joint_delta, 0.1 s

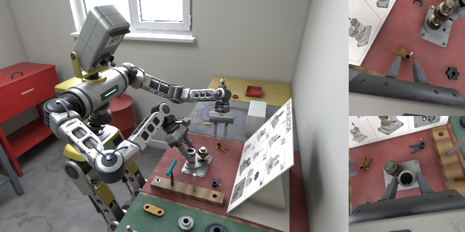R joints 70 19 -75 109 -141 97 77, 482 -16 75, 58 2 -82, 5 -100 0, 48. L joints 51 31 -33 74 -103 89 -55, 557 179 37, 12 -56 -82, -98 -21 0, 32. Torso joints 410. Camera 745 -724 680, -36 79 -50, 91 40 -3

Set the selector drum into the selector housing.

R500501500502500501501504 L493492493496493487498500
